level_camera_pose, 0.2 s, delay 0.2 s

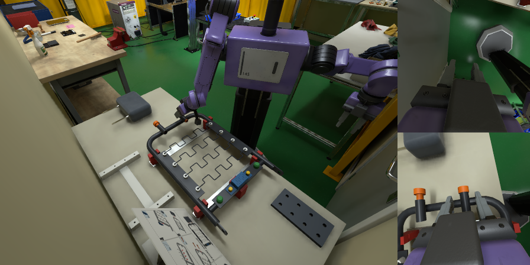R -102 631 743, -42 77 48, 75 0 66, 52. L 545 499 495, 0 100 0, -67 0 74, 40. Base. Camera 750, -1 73 69, 100 2 0
R474658436458577548575500566052 L636625374500600500433500574040 B500500500

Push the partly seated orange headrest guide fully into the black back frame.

R458652440475592530575499566012
